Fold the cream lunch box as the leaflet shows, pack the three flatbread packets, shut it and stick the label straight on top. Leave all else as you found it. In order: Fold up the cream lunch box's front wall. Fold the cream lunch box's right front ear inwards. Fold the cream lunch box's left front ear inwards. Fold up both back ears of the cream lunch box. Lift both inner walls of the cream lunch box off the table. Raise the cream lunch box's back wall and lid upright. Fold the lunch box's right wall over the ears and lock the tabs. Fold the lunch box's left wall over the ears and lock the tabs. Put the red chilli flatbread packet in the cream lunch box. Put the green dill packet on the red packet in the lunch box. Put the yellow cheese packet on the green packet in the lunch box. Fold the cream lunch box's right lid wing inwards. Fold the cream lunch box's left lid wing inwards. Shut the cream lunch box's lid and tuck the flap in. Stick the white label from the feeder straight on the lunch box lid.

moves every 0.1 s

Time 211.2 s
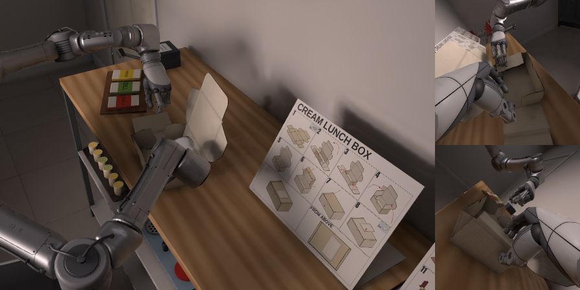C538 R479716507507587548466457584046t514522634i525585636m507583635r489579632e438687390 L452702558488599488442503581013t516470622i518429624m507453581r489457571e369675619

Rt500504500 L485500517492487510500
Rt500504500 L485500517492488510500
Rt500504500 L485500517493488510500e482497511
Rt500505499 L485500517493487510500e481497511
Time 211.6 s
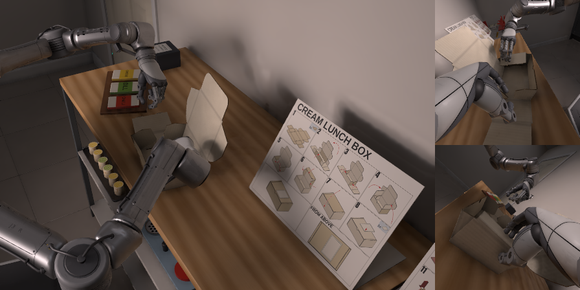C538 R479716507507587548466457584046t514522634i525585636m507583635r489579632e438687390 L445702564477594474427502569012t516470622i518429624m507453581r489457571e361676624

Rt500505499 L486500515493488509500
L491500509496492505500
hold
L499499500500500500500
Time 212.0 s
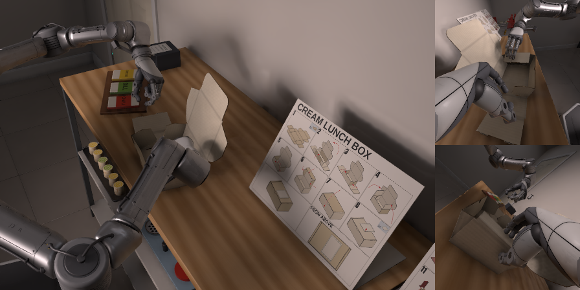C538 R479716507507587548466457584046t514522634i525585636m507583635r489579632e438687390 L442702567474591467421500561012t516470622i518429624m507453581r489457571e355675627

hold
hold
Li500499500
Lt499506505i499489503m500499505r500500501
Lt495524511i499468503m499485525r499497516
